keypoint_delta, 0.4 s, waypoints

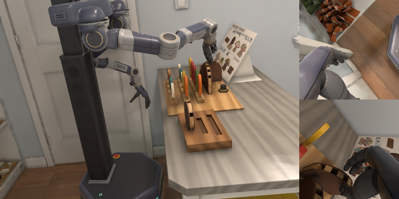R 296 412 1430, 24 97 4, -3 -3 100, 28, tips 15 25 124, 24 68 125, 6 68 125, -10 40 66, -21 39 59. L -154 748 1671, -42 91 6, -90 -42 12, 96, tips 15 12 123, 21 -106 124, 4 -106 125, -13 -107 122, -28 -104 102. Base. Camera 1310, -4 40 92, 99 11 0

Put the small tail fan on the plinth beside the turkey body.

R499514501500499524501500474t500506500i500492500m500492500r500500500l500500500 L500500500500500500500500500 B500500500
